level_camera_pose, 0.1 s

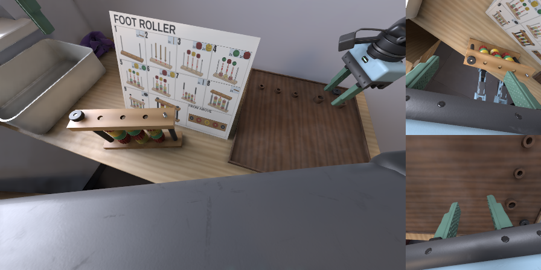R 386 299 288, -1 100 0, 3 0 100, 46. L -328 117 264, 1 100 -9, 100 0 10, 110. Base. Head -6 63. Camera 1203, 0 89 46, 100 0 0
R597575322499600500503500600046 L418529316501600491600500510110 B500500500 E500500

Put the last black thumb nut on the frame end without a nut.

R610579330499600501477499597046
